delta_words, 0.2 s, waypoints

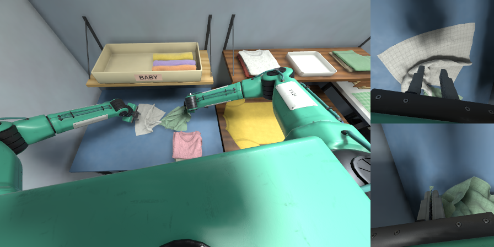R 35 693 554, -2 81 59, 2 59 -81, 3. L -321 703 460, 9 93 35, 29 -36 88, 30. Base. Camera 807, 0 87 50, 100 0 0

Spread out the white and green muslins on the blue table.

R right 7 up 26 near 7 tipaway 4 close 3 L right 0 B500500500
